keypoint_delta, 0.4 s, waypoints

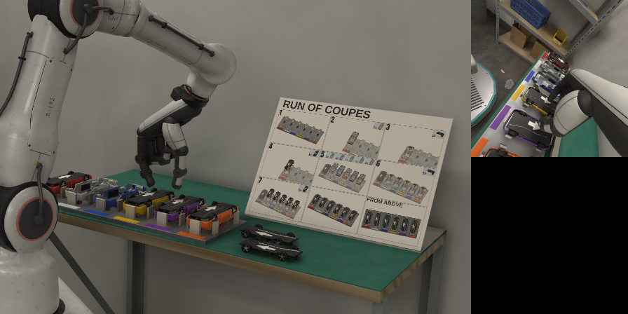R -143 418 1653, 8 99 -5, -84 10 53, 31, tips 21 30 177, 21 103 178, 9 62 105, -14 57 94, -30 55 84. Base. Camera 497, 1 21 98, 100 -5 0

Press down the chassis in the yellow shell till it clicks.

R499510491504497497512500492t500500500i500499500m500500500r500500500l500500499 B500500500
